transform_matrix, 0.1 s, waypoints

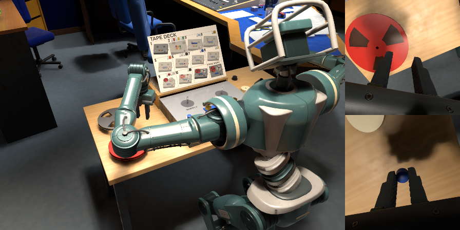R 449 -487 53, 0 -1 -100, -28 -96 1, 19. L 350 399 178, 0 0 -100, -65 -76 0, 32. Base. Camera -533 657 838, 74 -33 -59, -42 -91 -2
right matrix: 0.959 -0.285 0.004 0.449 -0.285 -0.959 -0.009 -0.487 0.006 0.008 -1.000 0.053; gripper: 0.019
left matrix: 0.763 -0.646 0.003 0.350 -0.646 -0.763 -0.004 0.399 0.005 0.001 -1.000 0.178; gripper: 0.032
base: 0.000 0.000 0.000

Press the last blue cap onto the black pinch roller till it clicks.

right matrix: 0.956 -0.294 -0.003 0.393 -0.294 -0.956 -0.004 -0.362 -0.002 0.004 -1.000 0.093; gripper: 0.000
left gripper: 0.033
